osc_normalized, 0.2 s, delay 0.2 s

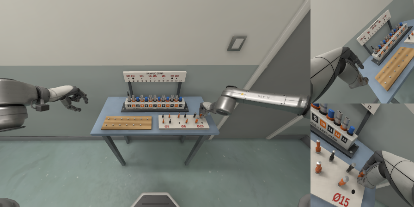R 606 -318 32, 2 0 -100, 100 0 2, 0, tips 17 38 134, 18 61 135, 7 47 76, -11 44 68. L 507 361 230, 19 -7 -98, -92 33 -21, 18, tips 15 -27 134, 17 -75 136, 7 -47 80, -11 -44 71. Base. Head 0 43. Camera 137 0 594, 72 0 -69, 0 -100 0

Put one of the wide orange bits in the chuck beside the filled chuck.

[0.019, 0.081, 0.226, 0.000, -0.007, 0.000, 1.00, 0.000, 0.000, 0.000, 0.000, 0.000, 0.000, 0.000, 0.000, -0.011, 0.000, 0.003, -0.012, 0.000, 0.000, 0.000, 0.000, 0.000, 0.000, 0.65, 0.000, 0.000, 0.000, 0.000, 0.000, 0.000, 0.000, 0.000, 0.000, 0.000, 0.000, 0.000, 0.000, 0.000, 0.000, 0.000, 0.000]
